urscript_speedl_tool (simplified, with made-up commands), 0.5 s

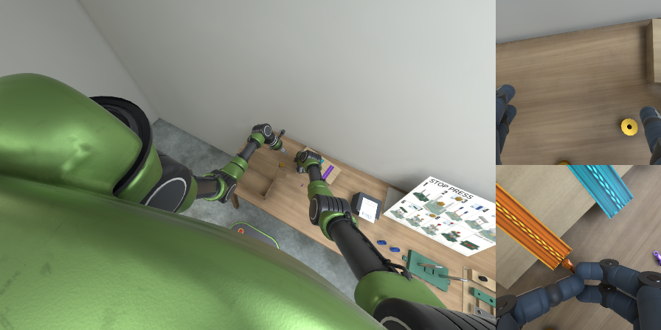R 322 954 437, 9 99 -8, 15 -9 -98, 0, tips 0 -3 128, 12 6 132, -12 4 130. L 174 852 544, 24 87 44, 74 13 -66, 126, tips 0 75 145, 12 -74 147, -12 -74 146. Base. Camera 981, 0 90 44, 100 0 0

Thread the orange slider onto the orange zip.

right: speedl(in_tool([0.000, 0.000, 0.001, 0.00, 0.00, 0.00]), a=5)
right: rq_move(255)
right: set_thumb([0.000, 0.000, 0.000])
right: set_index([0.000, 0.000, 0.000])
right: set_middle([0.000, 0.000, 0.000])
left: speedl(in_tool([0.000, 0.000, 0.000, 0.00, 0.00, 0.00]), a=5)
left: rq_move(0)
left: set_thumb([0.000, 0.000, 0.000])
left: set_index([0.000, 0.000, 0.000])
left: set_middle([0.000, 0.000, 0.000])
set_base([0.000, 0.000, 0.000])
